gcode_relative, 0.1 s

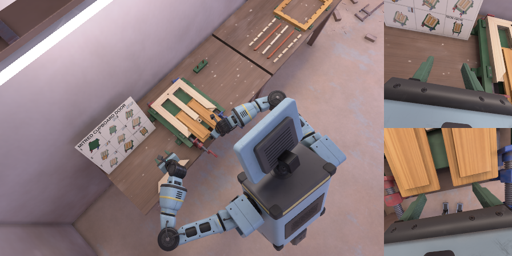R 509 34 900, 25 5 -97, 23 -97 1, 102. L 541 395 1005, 73 10 -67, 14 -99 0, 62. Base. Camera 121 424 2360, 32 -18 -93, -57 -82 -3

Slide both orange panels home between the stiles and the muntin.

T1 G91 G1 X11.0 Y3.0 Z-0.4
